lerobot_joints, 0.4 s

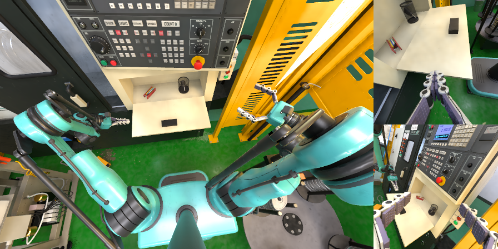R joints 63 10 148 86 105 76, 373 -301 1224, 74 67 -7, 66 -71 22, 116. L joints 36 62 157 46 101 -101, 535 318 865, 25 -69 -68, -94 -34 0, 0. Torso joints 226. Camera 36 -8 1713, 45 -6 -89, -14 -99 0
{"right_j1.pos": 62.8, "right_j2.pos": 9.6, "right_j3.pos": 148.4, "right_j4.pos": 85.9, "right_j5.pos": 104.7, "right_j6.pos": 76.0, "right_grip.pos": 100, "left_j1.pos": 35.6, "left_j2.pos": 61.5, "left_j3.pos": 156.8, "left_j4.pos": 46.0, "left_j5.pos": 101.2, "left_j6.pos": -101.2, "left_grip.pos": 0, "t1.pos": 225.8}

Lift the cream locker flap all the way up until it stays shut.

{"right_j1.pos": 62.8, "right_j2.pos": 9.6, "right_j3.pos": 148.4, "right_j4.pos": 85.9, "right_j5.pos": 104.7, "right_j6.pos": 76.0, "right_grip.pos": 100, "left_j1.pos": 34.5, "left_j2.pos": 72.6, "left_j3.pos": 161.1, "left_j4.pos": 45.4, "left_j5.pos": 104.1, "left_j6.pos": -103.9, "left_grip.pos": 0, "t1.pos": 225.8}
